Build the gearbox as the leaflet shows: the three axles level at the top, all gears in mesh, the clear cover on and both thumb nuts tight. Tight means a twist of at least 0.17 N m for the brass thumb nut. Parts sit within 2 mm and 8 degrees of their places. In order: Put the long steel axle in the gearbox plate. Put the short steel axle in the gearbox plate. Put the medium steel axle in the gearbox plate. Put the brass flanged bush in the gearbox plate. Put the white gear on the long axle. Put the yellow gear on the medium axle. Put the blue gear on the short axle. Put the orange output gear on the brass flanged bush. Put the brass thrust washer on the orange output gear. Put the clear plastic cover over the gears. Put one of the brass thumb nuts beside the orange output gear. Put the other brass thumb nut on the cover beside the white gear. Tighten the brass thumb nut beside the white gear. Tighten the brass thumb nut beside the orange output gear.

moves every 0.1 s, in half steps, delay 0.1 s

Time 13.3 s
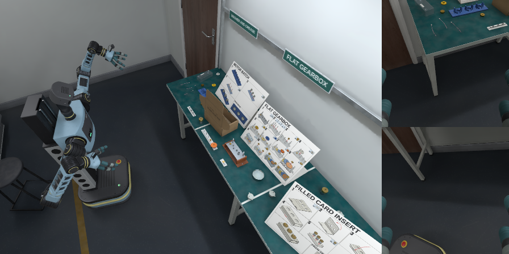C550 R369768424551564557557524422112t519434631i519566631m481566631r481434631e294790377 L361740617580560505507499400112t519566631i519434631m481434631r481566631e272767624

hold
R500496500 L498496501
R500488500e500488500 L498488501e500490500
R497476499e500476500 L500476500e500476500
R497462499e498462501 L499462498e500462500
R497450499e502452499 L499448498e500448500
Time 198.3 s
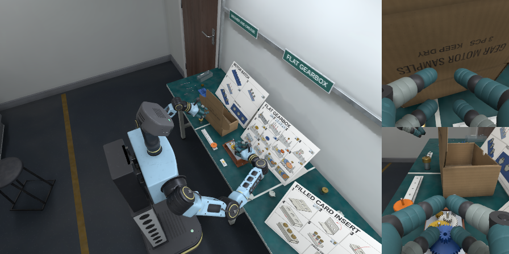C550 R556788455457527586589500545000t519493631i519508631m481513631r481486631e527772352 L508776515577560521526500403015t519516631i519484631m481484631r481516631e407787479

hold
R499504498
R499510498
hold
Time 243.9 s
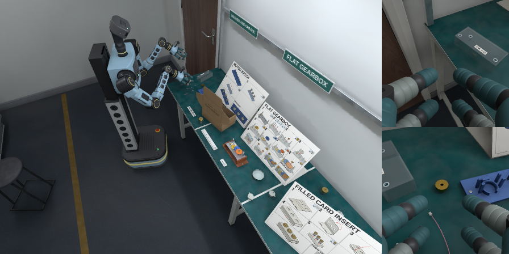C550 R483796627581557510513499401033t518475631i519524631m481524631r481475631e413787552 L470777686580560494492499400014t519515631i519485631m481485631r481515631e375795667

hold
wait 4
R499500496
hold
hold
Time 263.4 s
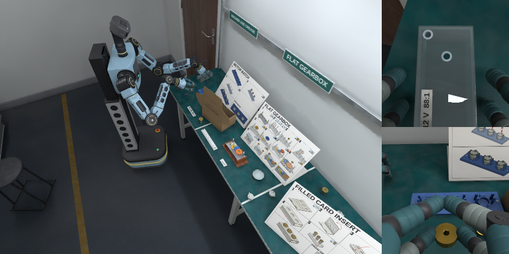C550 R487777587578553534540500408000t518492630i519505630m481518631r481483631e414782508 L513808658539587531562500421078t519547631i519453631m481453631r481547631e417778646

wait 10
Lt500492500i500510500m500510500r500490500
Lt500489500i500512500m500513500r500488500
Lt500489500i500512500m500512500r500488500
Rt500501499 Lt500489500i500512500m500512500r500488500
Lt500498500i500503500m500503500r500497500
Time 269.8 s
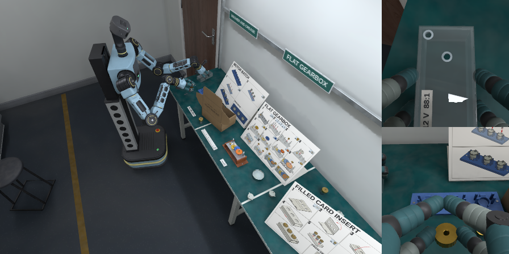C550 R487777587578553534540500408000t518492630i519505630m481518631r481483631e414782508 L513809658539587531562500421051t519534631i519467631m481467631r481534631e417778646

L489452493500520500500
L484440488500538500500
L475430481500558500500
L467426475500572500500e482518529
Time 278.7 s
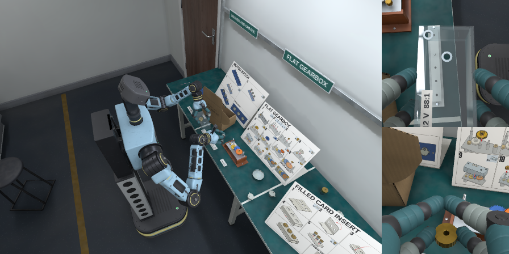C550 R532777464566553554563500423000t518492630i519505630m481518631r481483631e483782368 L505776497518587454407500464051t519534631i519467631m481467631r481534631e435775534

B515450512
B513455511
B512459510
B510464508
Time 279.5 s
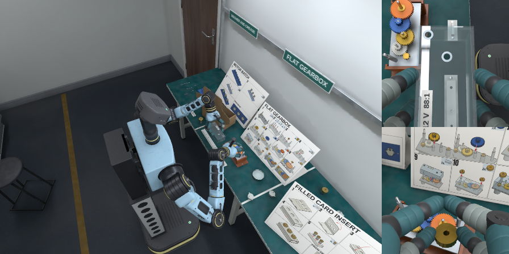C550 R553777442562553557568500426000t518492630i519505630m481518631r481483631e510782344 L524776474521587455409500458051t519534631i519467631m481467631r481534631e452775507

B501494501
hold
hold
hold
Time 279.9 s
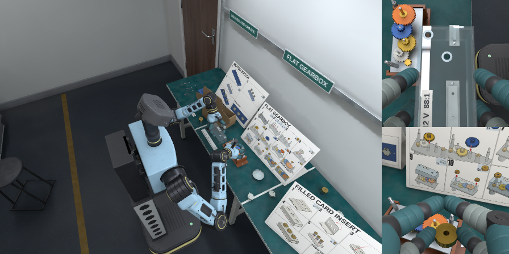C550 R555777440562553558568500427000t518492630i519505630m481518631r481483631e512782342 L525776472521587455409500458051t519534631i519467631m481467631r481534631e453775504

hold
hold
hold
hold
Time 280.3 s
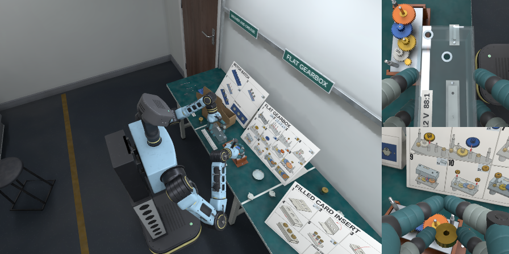C550 R555777441562553558568500427000t518492630i519505630m481518631r481483631e512782342 L525776472521587455409500458051t519534631i519467631m481467631r481534631e453775505

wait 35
Rt500503499
hold
Ri500496499
hold
hold
hold
hold
Rt500502499
R502492493 L506492494
R510478478500498500500 L524480484e524472511
R525470454500494500500 L553476469e544448520
R546478420500490500500 L589494451e562434516
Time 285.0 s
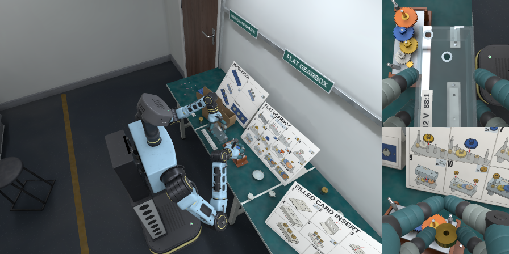C550 R556775439562553558568500427000t518492630i519505631m481518631r481483631e512782341 L527775471521587455409500458051t519534631i519467631m481467631r481534631e455774505

R561494395500486500500 L613520439e576442489
R569510380500486500500i500497498 L622542434
R566516383502486499500 L609552440
R555516403502488499500 L584548453
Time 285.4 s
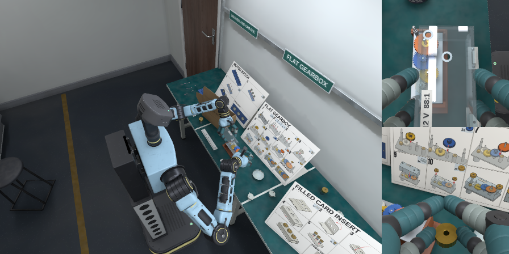C550 R566775422557554562574500433000t518492630i519505630m481518631r481483631e511772320 L546779461519587454409499459051t519534631i519467631m481467631r481534631e468764502

R540510429 L556536470
R524504457 L529522485
R510500480 L513510494
hold
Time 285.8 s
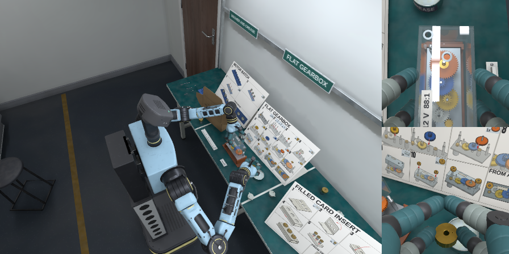C550 R572777413555553565576501435000t518492630i519505630m481518631r481483631e508765311 L553784458520587455409499458051t519534631i519467631m481467631r481534631e472763498

hold
hold
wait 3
R495498504
L497498503
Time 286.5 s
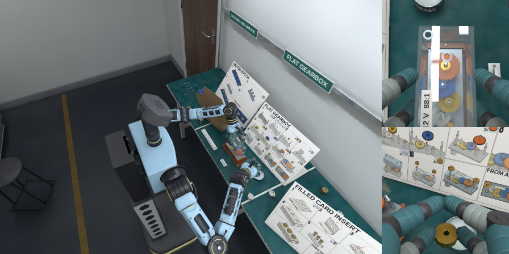C550 R572777413555553565576500435000t518492630i519505630m481518631r481483631e508764310 L554784457521587455409500458051t519534631i519467631m481467631r481534631e472763498

hold
hold
hold
hold
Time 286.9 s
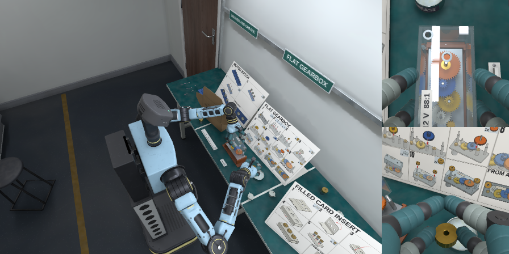C550 R572777413555553565576500435000t518492631i519505630m481518631r481483631e508765311 L554784458521587455409500458051t519534631i519467631m481467631r481534631e472763498

hold
Rt500502500
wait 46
L497502499
L499506498500498500500
L499516498
L497526499
L498532501
L496534501
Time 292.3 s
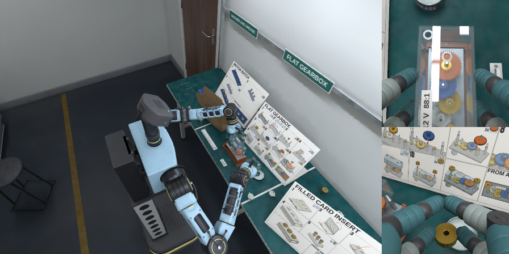C550 R572777413555553565576500435000t518492631i519505630m481518631r481483631e508765311 L554786457521587455410500457051t519534631i519467631m481467631r481534631e472764497

L498532501
L498528501
L498520501
L498516501
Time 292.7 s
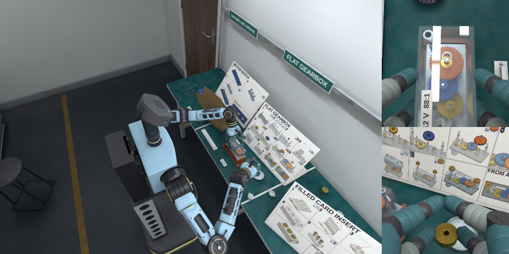C550 R572777413555553565576500435000t518492631i519505630m481518631r481483631e508765311 L554792457521587455410500457051t519534631i519467631m481467631r481534631e470766497

L496514501
L496512501
L496508501
hold
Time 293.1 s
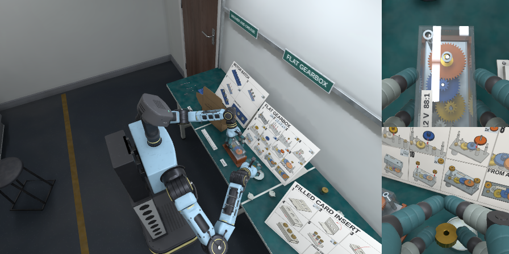C550 R572777413555553565576500435000t518492631i519505630m481518631r481483631e508765311 L554794457521587455410500457051t519534631i519467631m481467631r481534631e470767497

hold
hold
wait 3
L498504501
L498510501
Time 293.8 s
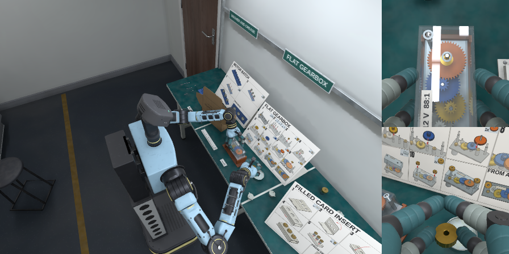C550 R572777413555553565576500435000t518492631i519505630m481518631r481483631e508765311 L554795457521587455410500457051t519534631i519467631m481467631r481534631e470767497

L498514501
L498512501
L498508501
hold
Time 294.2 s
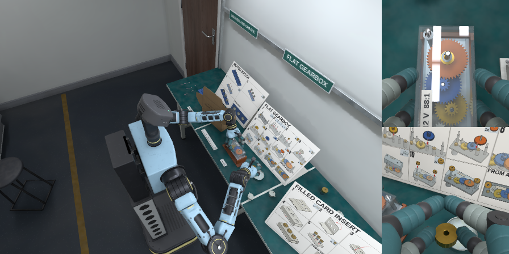C550 R572777413555553565576500435000t518492631i519505630m481518631r481483631e508765311 L554797457521587455410500457051t519534631i519467631m481467631r481534631e470768496

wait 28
Lt500494500
Lt500497500i500506499m500506499r500494499
Lt500501500i500499500m500499500r500501500
Lt500502500i500497500m500497500r500502500
Lt500504500i500496500m500496500r500504500
Lt500506500i500493500m500493500r500506500
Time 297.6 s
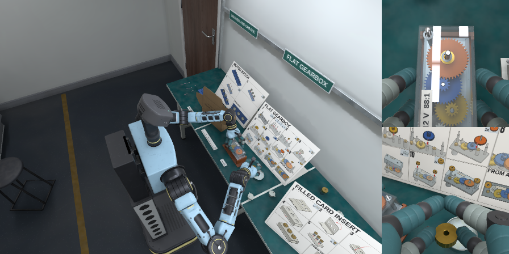C550 R572777413555553565576500435000t518492631i519505630m481518631r481483631e508765311 L554797457521587455410500457055t519536631i519465631m481465631r481536631e469768496

hold
Lt500503500i500496500m500496500
Lr500501500
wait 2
L496492499
L496482499
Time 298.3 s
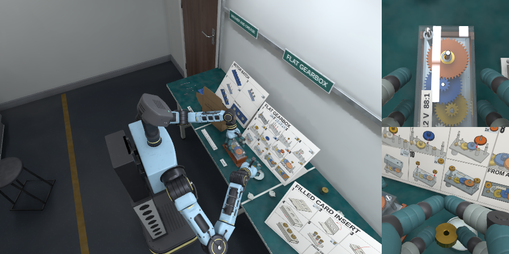C550 R572777413555553565576500435000t518492631i519505630m481518631r481483631e508765311 L554797457521587455410500457066t519541631i519459631m481459631r481541631e469768496

L496464501
L496442501
R498492482499504498500 L475422506497496499500
R499482456501508497500 L440410515492488496500
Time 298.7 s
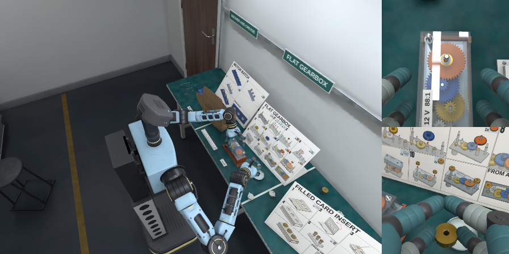C550 R572777413555553565576500435000t518492631i519505630m481518631r481483631e508765311 L554793457521587455410500457066t519541631i519459631m481459631r481541631e470767497

R496468422505518494500 L396420531487478493500
R489452399506528492500 L364438547482466489500
R481464433507536489500 L354462569479460488500
R476490503507540489500e478576543 L361480586479456488500
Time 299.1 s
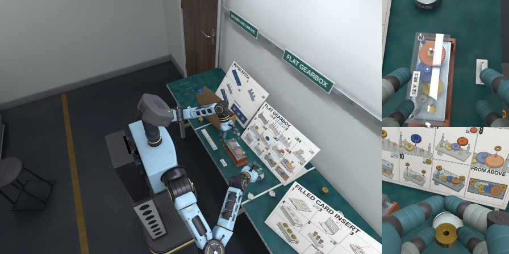C550 R572772401562550560569500428000t518492631i519505630m481518631r481483631e500758301 L540780462532582453416501446066t519541631i519459631m481459631r481541631e454772507

R474516577508546487500e509642621 L377494602482456489500
R474530632510550486500 L386502618484454488500
R472534664510550484500 L392504630486452488500
R466534678509550482500e499624744 L393504639488450489500
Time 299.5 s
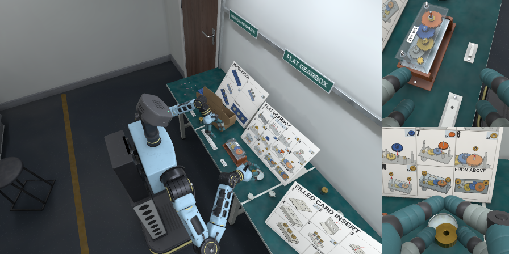C550 R570774407576545547553500415000t518492631i519505630m481518631r481483631e500774314 L523778475547575454430501429066t519541631i519459631m481459631r481541631e433776512

R464532679507546481500e492582733 L394504644492452488500e330492474
R466528664505538484500e488544703 L397504646494452487500e355504447
R472522637504528486500 L400508649494454489500e381516428
R481520598503518491500 L402514648496454489500
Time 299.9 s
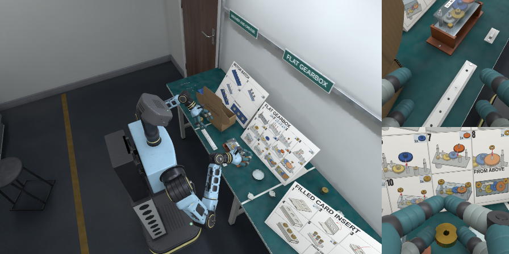C550 R566781432589537527529500404000t518492631i519505630m481518631r481483631e500791349 L507778497563568464451500413066t519541631i519459631m481459631r481541631e405775510

R486516563502510493500 L402520648496454489500
L402526648498454488500
R496504514 L403530650499456490500
L407536651500460492500
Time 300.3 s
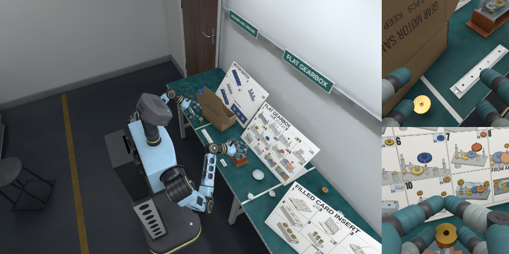C550 R564784445592533520521500402000t518492631i519505630m481518631r481483631e498791364 L493780521575562478472500404066t519541631i519459631m481459631r481541631e392779497

R498500501500500500500 L416542654500466494500
L434546657500470494500
L456550661501476496500
L480552657501480497500
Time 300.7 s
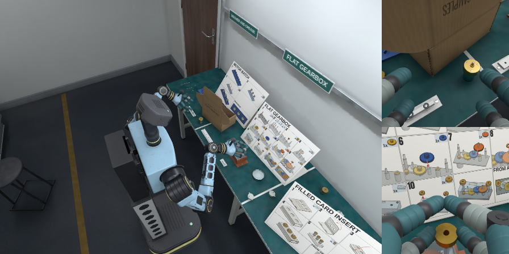C550 R564784446593532520521500402000t518492631i519505630m481518631r481483631e498791364 L480786545581559492491499400066t519541631i519459631m481459631r481541631e390780493

L499550645502484499500
L508542617502488499500
L508530586
L504518551503494501500
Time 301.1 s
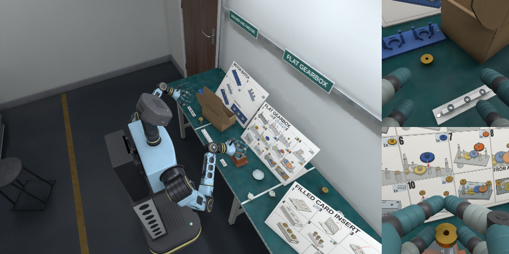C550 R564784446593532520521499402000t518492631i519505630m481518631r481483631e498791364 L479795570582557499499499400066t519541631i519459631m481459631r481541631e399777505

hold
L499502509503496501500
hold
hold
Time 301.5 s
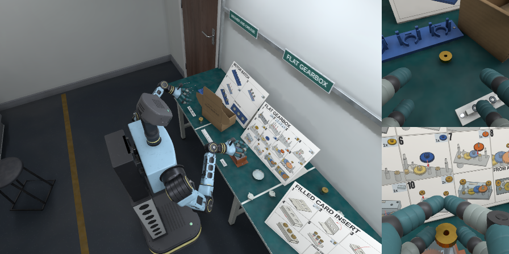C550 R564784446593532520521500402000t518492631i519505630m481518631r481483631e498791364 L479796574582557500501499400066t519541631i519459631m481459631r481541631e400776506

hold
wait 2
R501500496 L501498496
L503498495
hold
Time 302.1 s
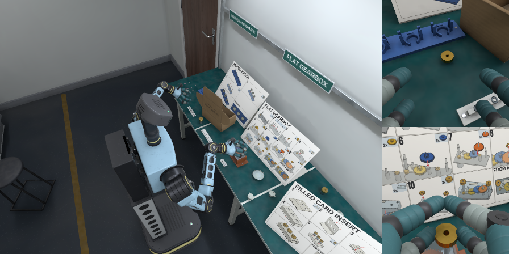C550 R564784446593532520521500402000t518492631i519505630m481518631r481483631e498791364 L479796574582557501502500400066t519541631i519459631m481459631r481541631e400776506

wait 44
Rt500502499
hold
hold
hold
hold
hold
hold
hold
hold
hold
hold
hold
hold
hold
hold
Rt500501499
hold
hold
hold
hold
hold
hold
hold
R499500498
R499504498t500502500
R499508498
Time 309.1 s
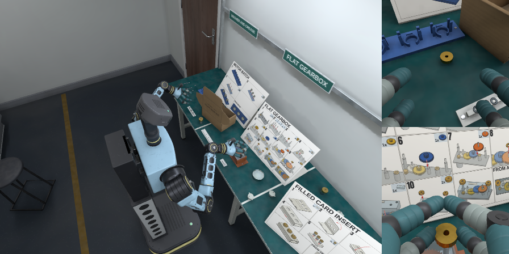C550 R564784446593532520521500402000t518492630i519505630m481518631r481483631e498791364 L479796574582557501502500400066t519541631i519459631m481459631r481541631e400777506

R499510498
Rt500502499i500496499
hold
hold
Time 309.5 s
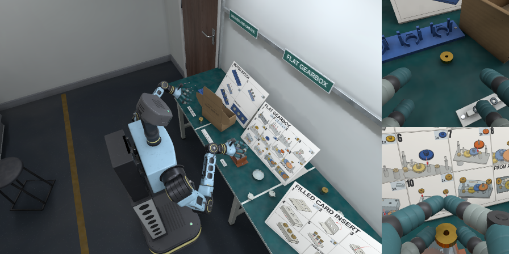C550 R564785446593532520521500402000t518492631i519505630m481518631r481483631e498791364 L479796574582557501502500400066t519541631i519459631m481459631r481541631e400777506

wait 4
R499504498
R499508498
hold
hold
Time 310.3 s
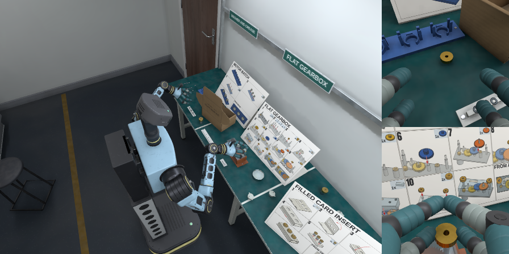C550 R564786446593532519521499402000t518492630i519505631m481518631r481483631e497792364 L479796574582557501502500400066t519541631i519459631m481459631r481541631e400777506

hold
hold
hold
hold
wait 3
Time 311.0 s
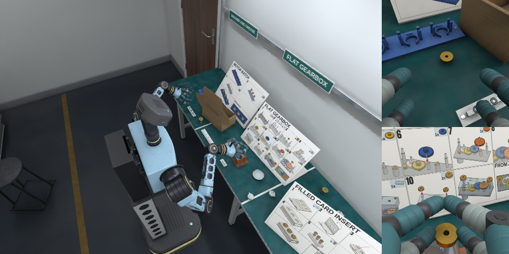C550 R564787446593532520521500402000t518492630i519505631m481518631r481483631e497792363 L479796574582557501502500400066t519541631i519459631m481459631r481541631e400777506

hold
hold
hold
hold
hold
hold
hold
hold
hold
Ri500497498
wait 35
L526500496500502494500t500494500i500506500m500506500r500494500
Rt500497500i500502500m500497499r500503499 L556504497500502487500t500488500i500512500m500512500r500488500
Rt500490501i500512501m500501500r500498500 L596514497501504477500t500488500i500512500m500512500r500488500
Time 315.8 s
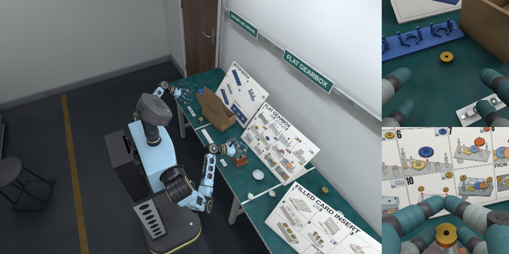C550 R564787446593532520521500402000t518492630i519505630m481518631r481483631e497792363 L480796574582557501502500400065t519540631i519459631m481460631r481540631e400777506

R499498498t500485501i500518501m500504500r500495500 L621524498501504468500t500488500i500512500m500512500r500488500
R499492498m500504500r500494500 L620534496501504468500t500497499i500505499m500505499r500495499
R499486496 L603540495500504473500t500494499i500510498m500510498r500490498
R500474492501498502500r500498500 L570542495500502481500t500499500i500502500m500502500r500498500
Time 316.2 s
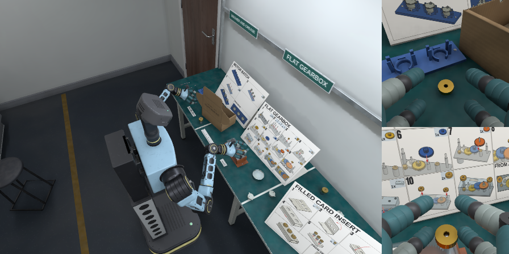C550 R564786446593532520521500402027t518478631i519521631m481522631r481478631e497792364 L498800574590543499499499400038t519527631i519473631m481473631r481527631e414780507

R502464480499492504500i500501500 L538540494t500495500i500506499m500506499r500494499
R511458455497478511500e523494447 L515532495t500500501i500501500m500501500r500499500
R518458425495462518500t500501500e532488402 L505522496t500496499i500507499m500506499r500494499
R524464402491446524500e542472361 L501512497t500501500i500498501m500498501r500502501
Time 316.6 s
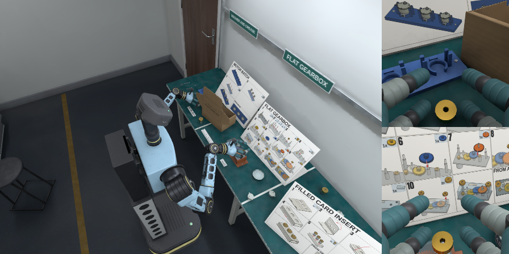C550 R565782444591535523525500403030t518477631i519523631m481523631r481477631e499791361 L505806574593538498498499400029t519523631i519478630m481478630r481522630e419781507

R526470389488436527500e547452336 Lr500503501
R525478385484430528500
R523480386483430526500
R520484397484440522500
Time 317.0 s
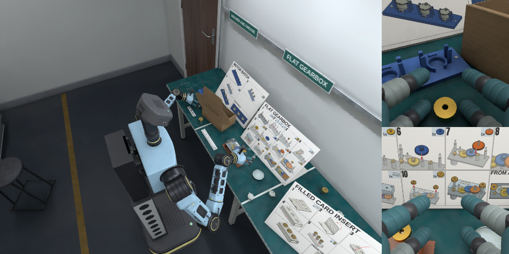C550 R569778426571551548557499418029t518478631i519523631m481523631r481477631e507782332 L505808574593537498498500400031t519524631i519476631m481476631r481524631e420781507

R516484411488452516500
R510488440493470511500
R506492465495484506500
hold
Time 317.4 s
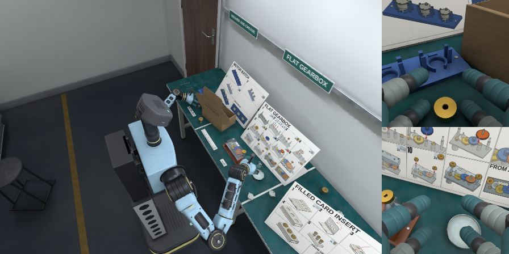C550 R571777415554559560574500433029t518478631i519523631m481523631r481477631e508773319 L505808574593538498498500400032t519524631i519476631m481476631r481524631e420781507

hold
hold
R499500498
R499500498
L499500496
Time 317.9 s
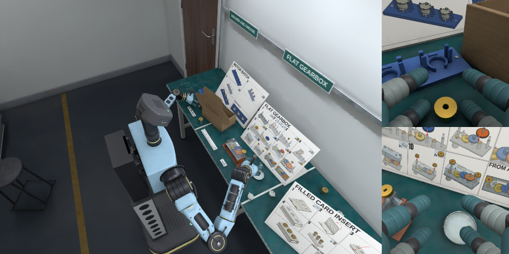C550 R572777413552560561576500435029t518478631i519523631m481523631r481477631e509771317 L505808574593538498498500400032t519524631i519476631m481476631r481524631e420781507

hold
hold
hold
L497500499
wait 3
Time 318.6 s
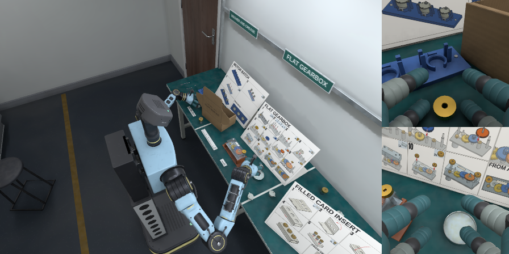C550 R572777413552560561576500435029t518478631i519523631m481523631r481477631e509771317 L505808574593538498498500400032t519524631i519476631m481476631r481524631e420782507

L499500498
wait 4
L500500500
hold
hold
L499498498
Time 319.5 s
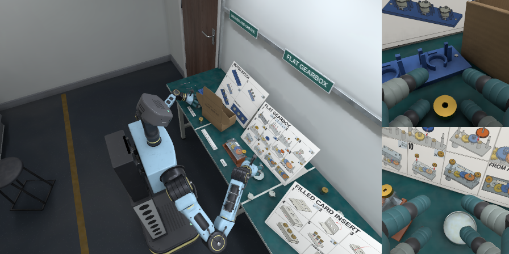C550 R572777413552560561576500435029t518478631i519523631m481523631r481477631e509771317 L505809574593538498498500400032t519524631i519476631m481476631r481524631e420782507

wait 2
Lt500496500i500505500m500505500r500495500
hold
Lt500496500i500505500m500505500
Lt500496500i500505500m500505500r500495500
Lt500496500i500505500m500505500r500495500
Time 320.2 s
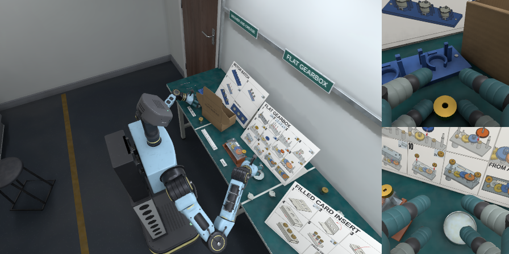C550 R572777413552560561576500435029t518478631i519523631m481523631r481477631e509771317 L505809574593538498498500400024t519520631i519480631m481480631r481520631e420782507

Lt500496500i500505500m500505500r500495500
Lt500496500i500505500m500499500r500500499
Lt500496501i500505500m500499500r500501500
Lt500496500i500505500
